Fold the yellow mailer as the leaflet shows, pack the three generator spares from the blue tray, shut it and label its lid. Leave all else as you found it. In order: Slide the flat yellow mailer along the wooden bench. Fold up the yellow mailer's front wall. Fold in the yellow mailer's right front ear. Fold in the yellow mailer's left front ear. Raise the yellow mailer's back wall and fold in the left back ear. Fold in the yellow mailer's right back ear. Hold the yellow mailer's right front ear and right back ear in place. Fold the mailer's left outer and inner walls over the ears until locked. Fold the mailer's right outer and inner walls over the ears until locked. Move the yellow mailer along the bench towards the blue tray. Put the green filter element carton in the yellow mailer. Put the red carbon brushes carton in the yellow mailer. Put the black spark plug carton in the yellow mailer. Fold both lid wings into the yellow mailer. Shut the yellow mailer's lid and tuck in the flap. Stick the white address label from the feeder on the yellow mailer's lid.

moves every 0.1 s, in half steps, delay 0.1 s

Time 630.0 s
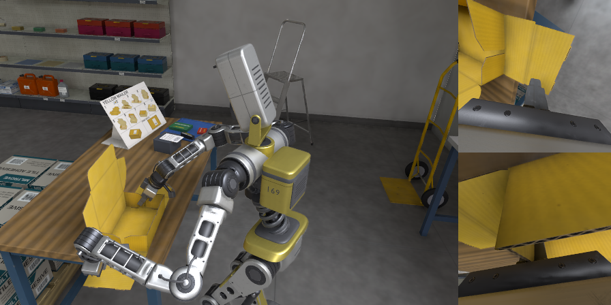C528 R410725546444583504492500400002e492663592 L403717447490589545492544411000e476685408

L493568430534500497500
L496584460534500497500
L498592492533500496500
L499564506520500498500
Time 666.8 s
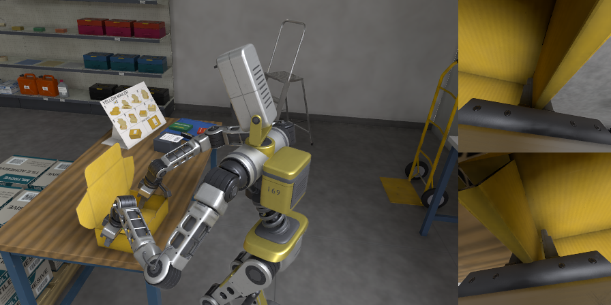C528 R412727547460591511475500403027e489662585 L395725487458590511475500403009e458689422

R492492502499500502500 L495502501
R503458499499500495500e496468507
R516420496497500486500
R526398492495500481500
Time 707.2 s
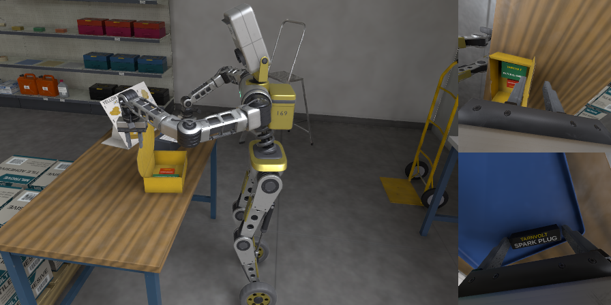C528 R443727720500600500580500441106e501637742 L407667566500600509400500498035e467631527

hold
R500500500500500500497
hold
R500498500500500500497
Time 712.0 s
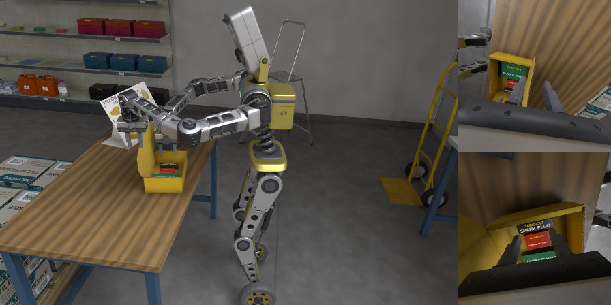C528 R428708630500600500600501501041e460642693 L407667566500600509400500498035e467631527

R501398557493542503500e517450569
R499406567491550504500
R492406568491546504500
R481408559492530502500
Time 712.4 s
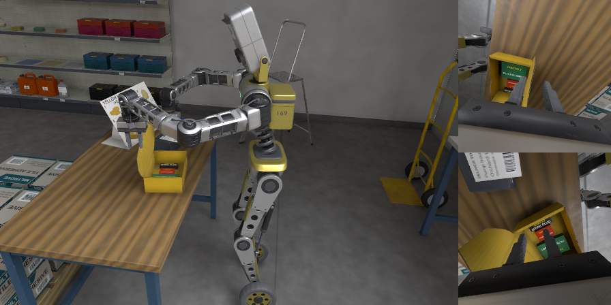C528 R428687642496600494595503470034e464631707 L407667566500600509400500498035e467631527

R463418534497492498500
R444430511499460497500
R430442496499444497500
R424452494501444498500
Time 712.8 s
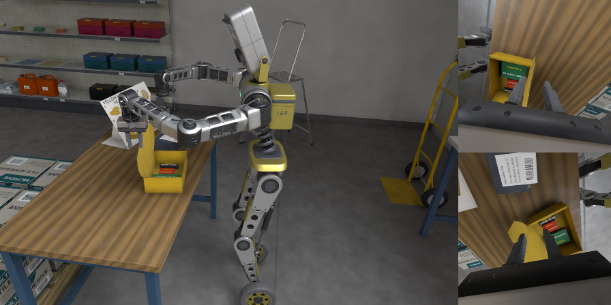C528 R419670648497600491598501480034e465624711 L407667566500600509400500498035e468630527

R429478497501464498500
R441500497500486500500
R465510500502496501500
hold
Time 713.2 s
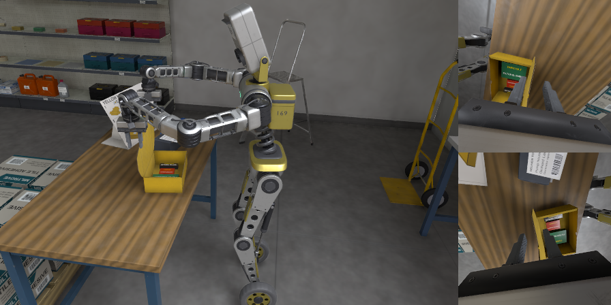C528 R405666647501600491600499502034e460621699 L407667566500600509400500498035e467630527

hold
R500500500
R500504500 L500504500
R507524497499500497500e501504503 L506524501
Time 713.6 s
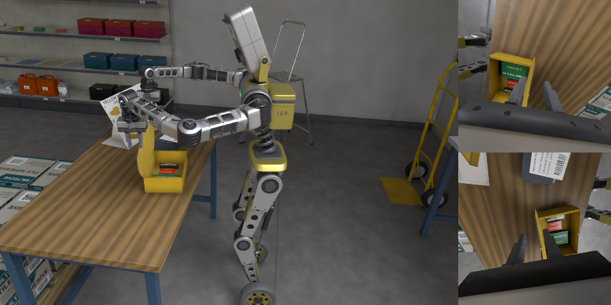C528 R405666647500600491600500503034e460621698 L407667566500600509400500498035e467630527

R514546497 L511546504499500497500
R512558496 L511558504
R505558496 L506556506
R501536498 L501536503
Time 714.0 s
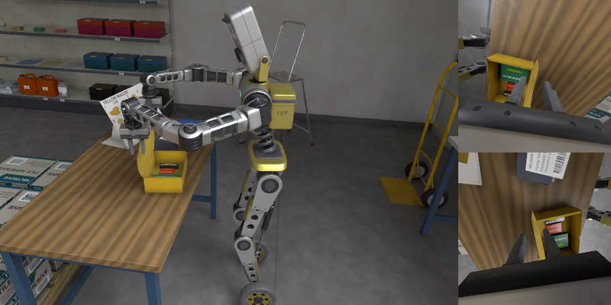C528 R407676646501600491600499503034e460624699 L409676567501600508400501498035e469634526

R501512498500500500466 L500512500501500498465
L500500500
hold
hold
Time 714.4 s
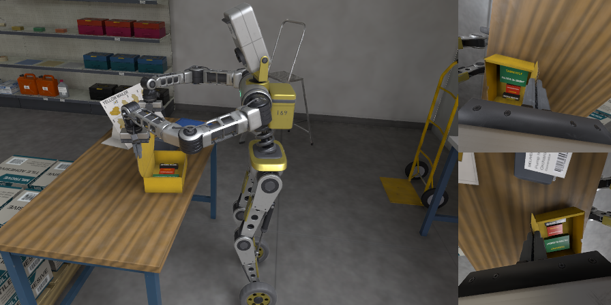C528 R407679646501600491600499503001e460627699 L409679567502600509400502498002e469637526

R503500499500506500500 L502500501499496502500
R513500498501528503500 L515500502500472504500
R525500497500552507500 L526500504500448507500
R531502495499566509500 L531500507500436507500
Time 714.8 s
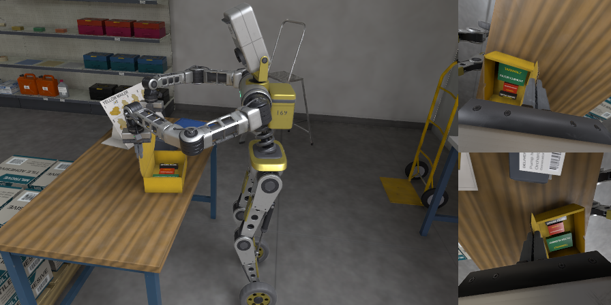C528 R409679646499600491599500489001e461627700 L411679568498600509401500484002e470637525

R530502492499568506500e511494525 L529502510503432507500
R528502489497568505500 L527502514503430507500
R525502485495570504500 L526502515504430505500
R522502483495570504500 L523502516504432505500e507504492
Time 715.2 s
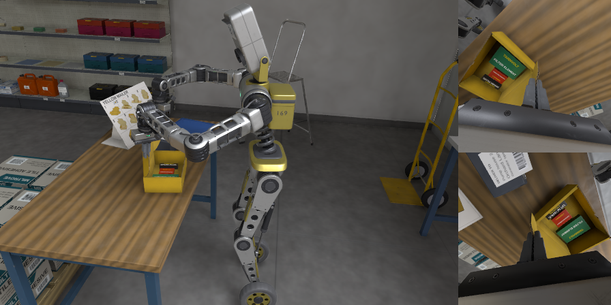C528 R415679645489599493582505443001e463627707 L417680570489599507421495439002e475641519

R521502480495568504500 L519502519504432505500
R520504479494568506500 L518502520506432506500
R518504478492568505500 L517504522507430504500
R513504478492568505500 L513502522507432504500
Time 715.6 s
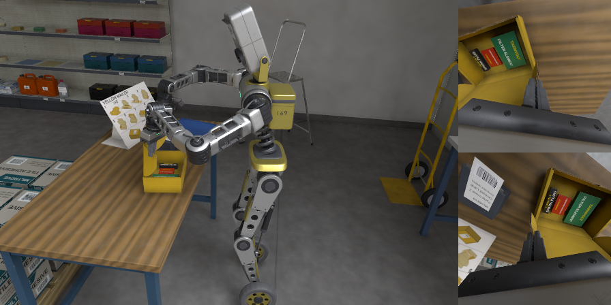C528 R420680641482598496544504410001e463627707 L421680574482598503460496409002e476642518

R512504477491566507500e494502487 L510504522508434507500
R522512483490554520500 L520512517509446520500
R535522488493538535500 L535522512507462535500
R545536494495520551500 L546536504502480550500
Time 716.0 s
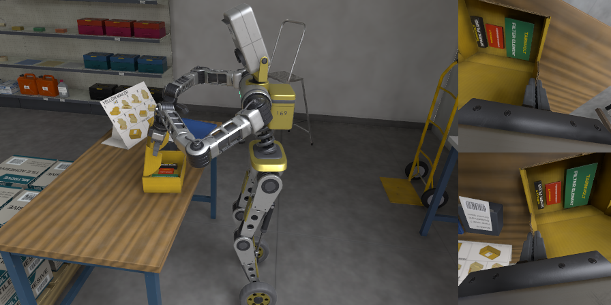C528 R423681637474597499506501400001e463629705 L424681578474597500498500400002e477646519

R548546501497508559500 L551546500502492559500
R547552503497502559500 L548550498500498558500e562534463
R540552503498502555500 L539552498499498556500e555532475
R531554502499502553500 L530554497499498553500
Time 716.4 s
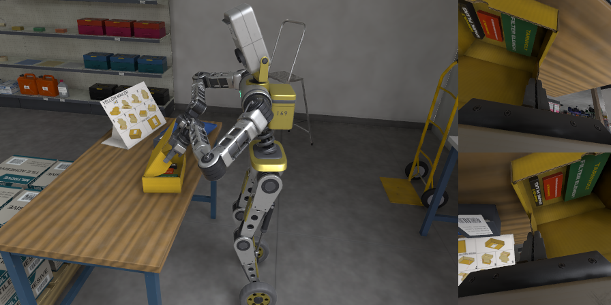C528 R434691636433574499499497400001e465637708 L435691579433575498506503400002e489654511

R525556501499502553500 L524556498499498553500
R521550501500502547500e508564467 L520550498500500547500
R512530503500500528500 L513528498500500528500
hold
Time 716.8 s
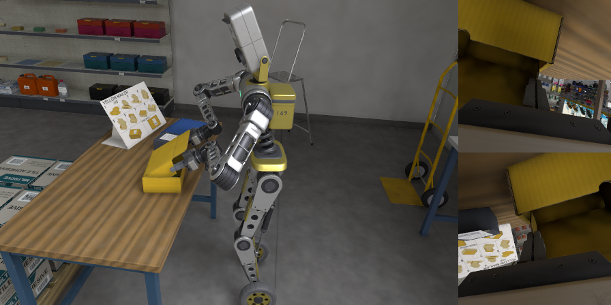C528 R439701636413548498499496400001e467651703 L440701579413549498505505400002e500664509

L498500499
hold
R499500502
R499500502
L500500500500500500524
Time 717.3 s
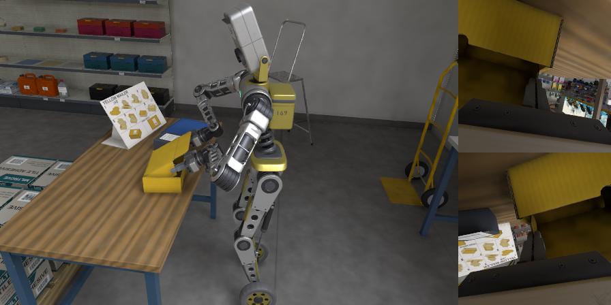C528 R439702636411545498500496400001e467652702 L440702579411545498505504400002e501665510

hold
hold
hold
L509496496499500497500
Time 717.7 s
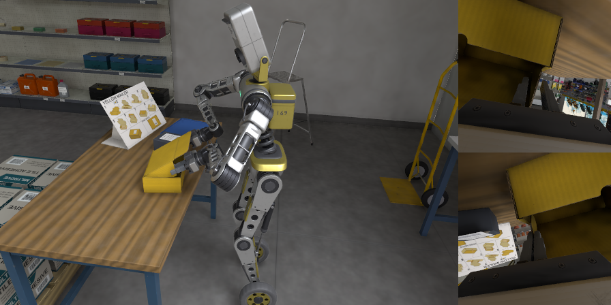C528 R439702636411545498500496400001e467652702 L440702579411545498505504400026e501665510

L539482486493500489500
L555474467487496483500
L533484441484486488500e512476477
L494504424488484493500e513466470
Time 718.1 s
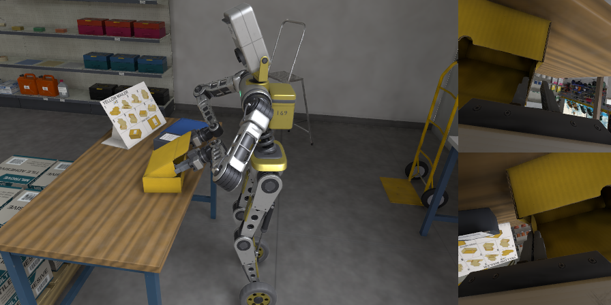C528 R439702636411545498500496400001e467652702 L447699575414551495506499400026e503663507

L455518431497498489500e519446460
L435512449498518480500e516430458
L438478472477542468500e496420467
L448448490455558462475e476422481
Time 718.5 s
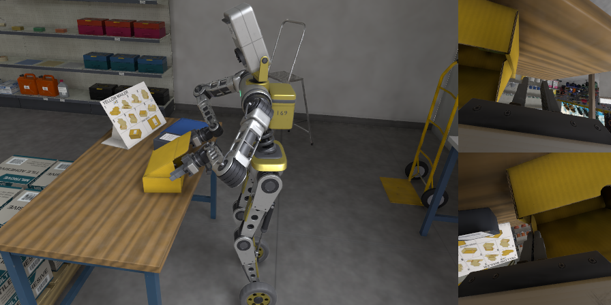C528 R439702636411545498500496400001e467652702 L440701562419559491506493400026e506652500

L465448504451560466500
L479466511455556471500
L481482519458554473500
L472488527460554474500
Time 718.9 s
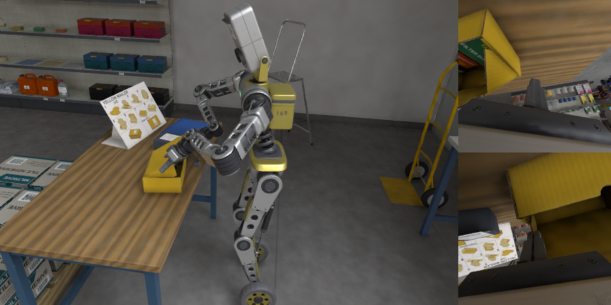C528 R439702636411545498500496400001e467652702 L432692561433574499467469411000e500640498

L454500545464556471500
L441508560468558467500
L436512569471558466500
L437516570473556467500
